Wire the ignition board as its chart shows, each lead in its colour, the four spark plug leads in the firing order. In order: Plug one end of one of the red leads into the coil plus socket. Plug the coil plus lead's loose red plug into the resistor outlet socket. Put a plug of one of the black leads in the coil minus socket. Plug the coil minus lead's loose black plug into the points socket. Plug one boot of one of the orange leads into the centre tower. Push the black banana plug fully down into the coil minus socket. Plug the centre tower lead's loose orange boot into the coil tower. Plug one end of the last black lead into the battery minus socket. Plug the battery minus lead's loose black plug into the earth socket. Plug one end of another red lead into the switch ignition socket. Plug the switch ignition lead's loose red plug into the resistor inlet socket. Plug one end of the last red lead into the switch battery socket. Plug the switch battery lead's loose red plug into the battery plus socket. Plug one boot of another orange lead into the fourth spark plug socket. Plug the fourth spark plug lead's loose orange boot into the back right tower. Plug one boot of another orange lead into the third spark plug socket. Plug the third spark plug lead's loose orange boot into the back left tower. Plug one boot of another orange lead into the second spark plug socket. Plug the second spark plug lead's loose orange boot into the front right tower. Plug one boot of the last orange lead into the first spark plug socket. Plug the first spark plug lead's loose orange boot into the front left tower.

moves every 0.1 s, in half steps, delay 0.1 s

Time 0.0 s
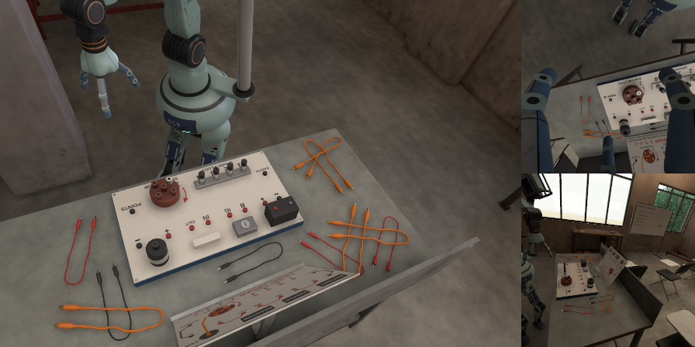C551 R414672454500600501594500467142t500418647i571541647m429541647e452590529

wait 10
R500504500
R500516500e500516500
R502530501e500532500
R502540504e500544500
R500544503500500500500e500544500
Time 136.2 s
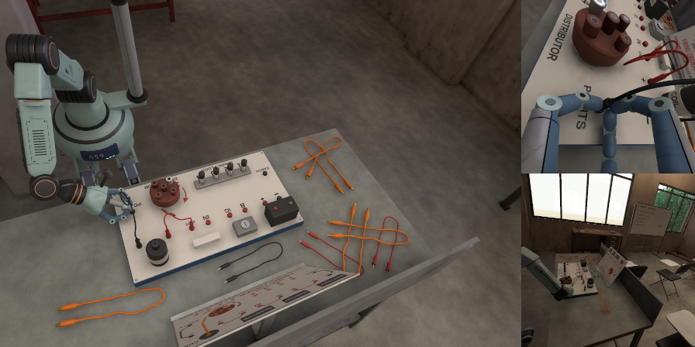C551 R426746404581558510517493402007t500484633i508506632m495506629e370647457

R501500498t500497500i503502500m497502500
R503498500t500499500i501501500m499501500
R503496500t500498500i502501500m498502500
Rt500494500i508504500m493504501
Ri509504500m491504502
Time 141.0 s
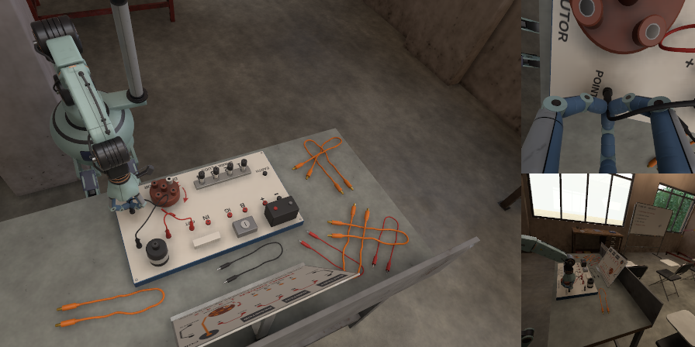C551 R425742405500600500521500402002t500490631i508505631m493504631e382642470

R499532502
R500532500
R500530500
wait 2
R500526500
R500522500t500508497
R500516500t500505499i492495496m508495496
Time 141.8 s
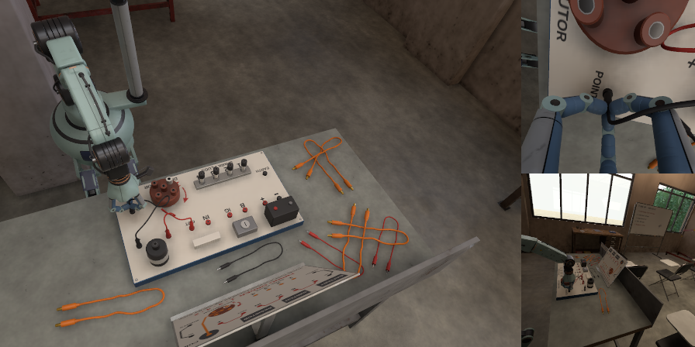C551 R425743405501600499521499402004t500490630i508506630m493505630e382642470

R500510500t500497501i501500500m498501500
R500504500t500492502i507504502m492505502
R500496500t500491503i508504503m491505503
R497488498t500488503i513507503m487507503
R492482494t500494501i507503501m493503501
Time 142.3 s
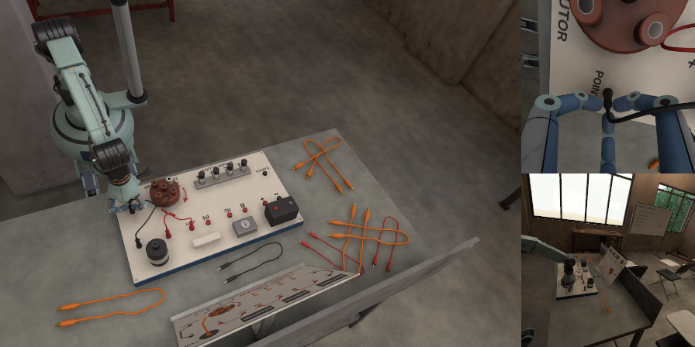C551 R425742405500600500521500402018t500482632i514509632m486508632e382642470

R485476486t500494500i506503500m494503500
R477468480m496502500
R469458474t500497500i503502500m497502500
R467448470t500499500i501501500m499501500
R469434472
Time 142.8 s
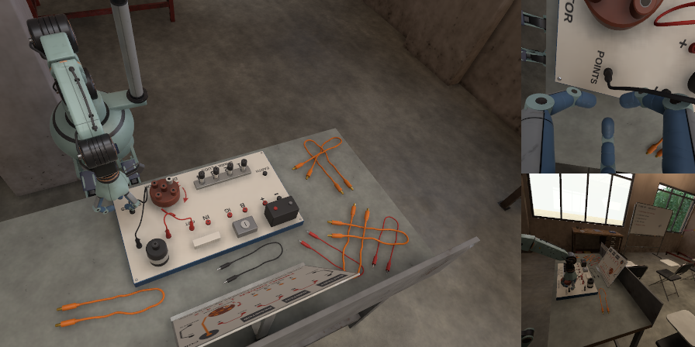C551 R419733400500600500521500402036t500474633i522513632m478513633e380641471

R474422475t500502500
R482410484i499499500m501499500
R490404490t500501500i500499500m501500500
R495410496t500502499i496498498m504498498
R500420500t500502500i498499500m502499500
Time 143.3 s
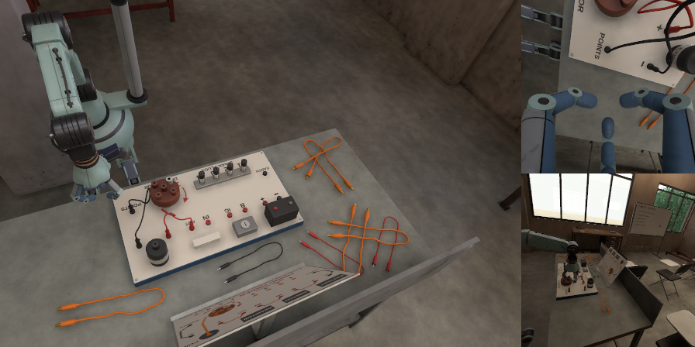C551 R414710395500600500521500402034t500476633i522512632m478513633e376639472

R502442501t500502499i496498498m504498498
R500464500t500499501i501500501m500500501
R500484500t500503499i496498498m504497498
Rt500499500i501501501m499500501
Rt500500501
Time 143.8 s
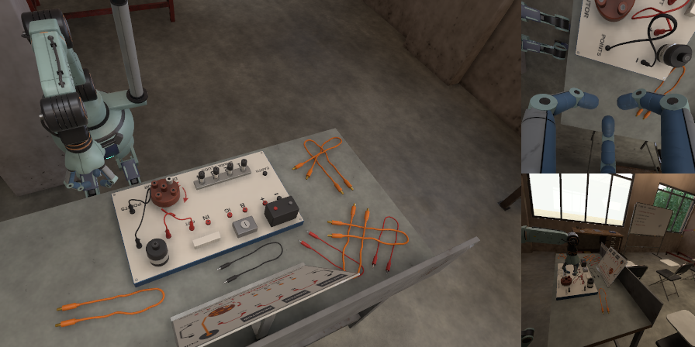C551 R414698395500600500521500402026t500478632i518510631m482510631e376639473

Rt500499501
Ri501500501 B501500500
B508500501
B521500502
R502502494 B536500503
B549499503
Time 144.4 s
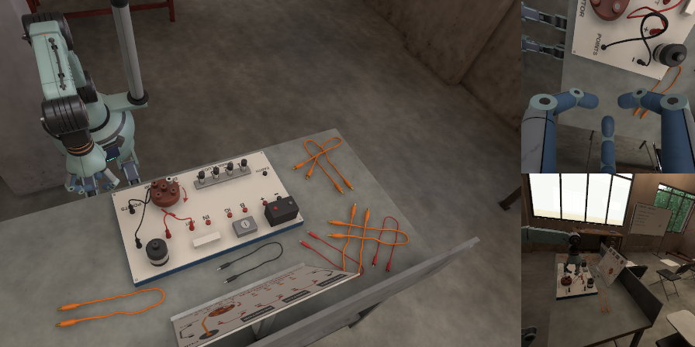C551 R416698391500600500521500402029t500477633i520511633m481511632e378639469

B556499504
B557500505
B554500505
B548500504
B537500503
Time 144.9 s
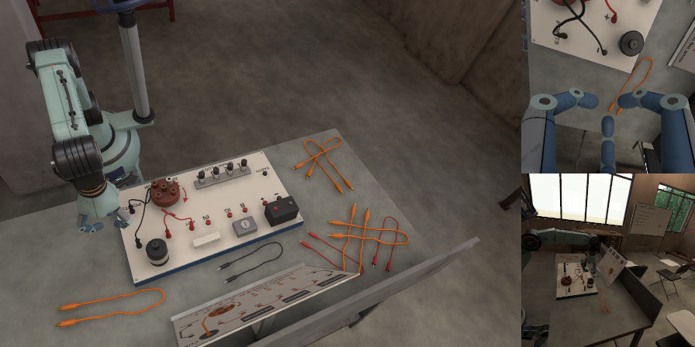C551 R431698363500600500523500403029t500477633i520511633m481511632e390639443

B522499501
B508499500
hold
hold
hold
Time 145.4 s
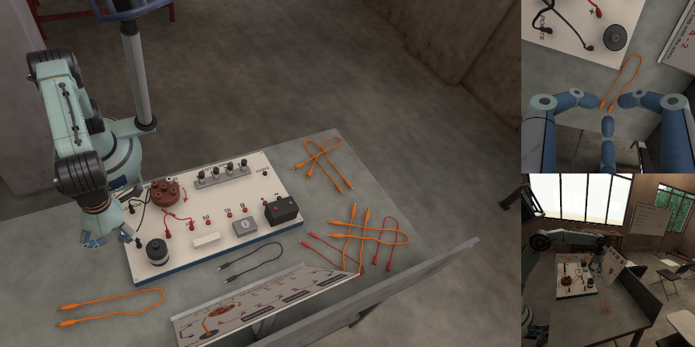C551 R434698356500600500523500403029t500477633i520511633m481511632e395639432

hold
hold
hold
R489492494496502499500t500499500i500501500m499501500
R476486485494502498500i501501500
R456482475490504497500m499501500
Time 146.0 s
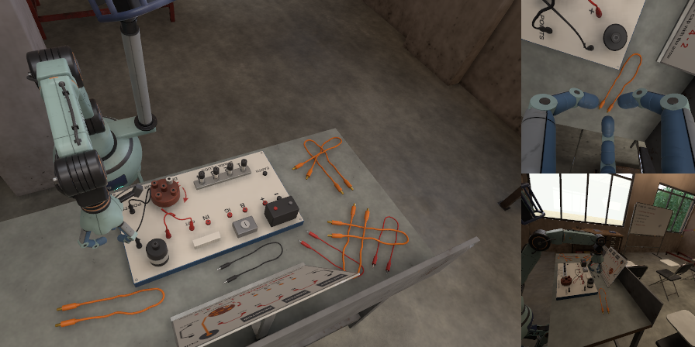C551 R434697355500600499522499403030t500477633i520511633m480511632e394639433

R439486462487508498500t500499500m499501500
R426502455487508498500t500499500
R423524452490506500500
R431552458
R445578464502500501500
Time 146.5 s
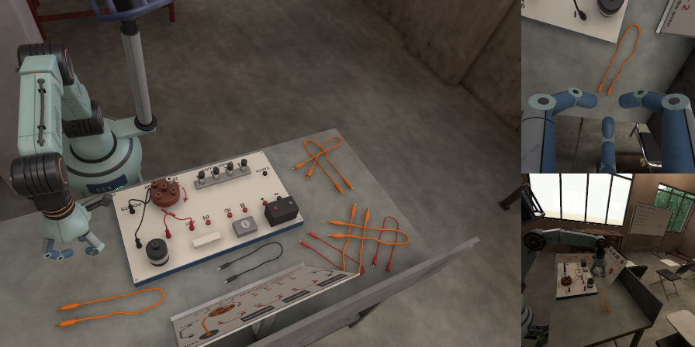C551 R417697345502599489517489402032t500476633i521512633m479512632e390637434

R459600472506498502500
R465616476509496504500
R468622479509494504500
R470618480509494502500
R473604482507496500500
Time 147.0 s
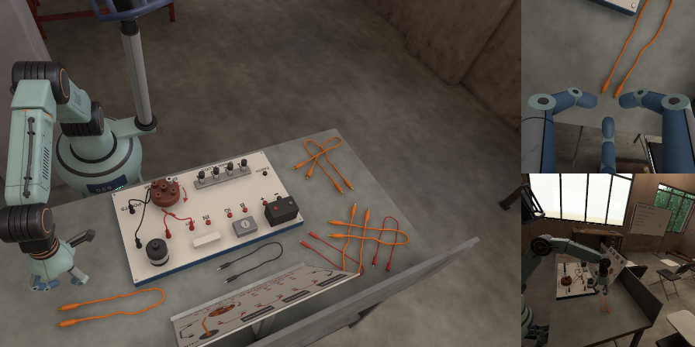C551 R405725337501600495520495402033t500476633i521512633m479512632e389643423

R478586486504496501500
R484562491
R489538494502498501500
R495518496
hold
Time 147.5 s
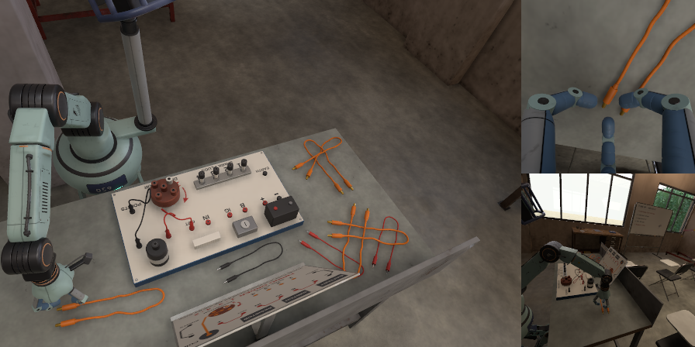C551 R400746334500600500523500403033t500476633i521512633m479512632e388651413

hold
hold
hold
R501518496500498500500
R501538488500496500500
R502550484500494500500
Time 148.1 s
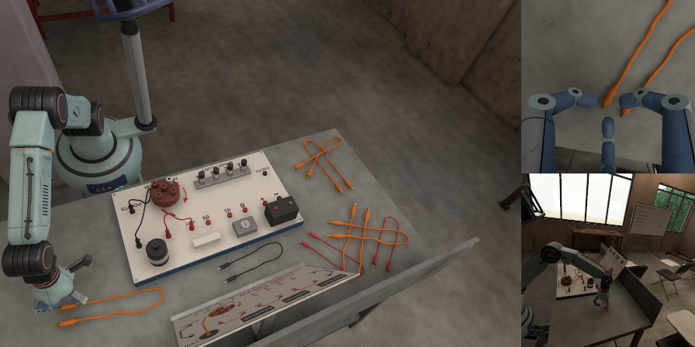C551 R400748333500600500524500403033t500476633i521512633m479512632e389652412

R501552486500494500500
R500538490
R500520497t500501500
R500510500t500503499i497498499m503498499
R500506500t500505500i496497500m504498500
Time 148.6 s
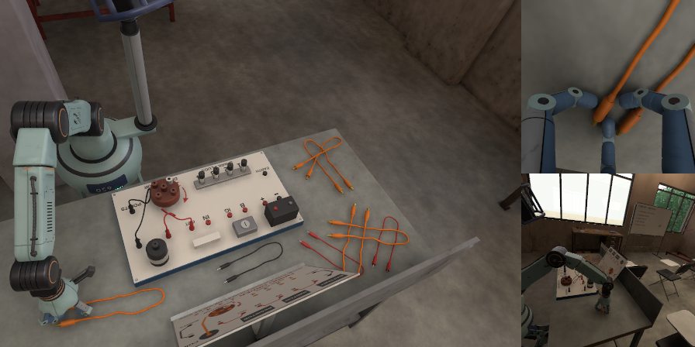C551 R400759330500600500527500404032t500476633i521512633m479512632e389657407

R500504500m504497500
Rt500503501i496498501m504498501
R500506500t500503500i496498500m504498500
Rt500498500i496498500m504497500
Rt500499500i499500500m500499500
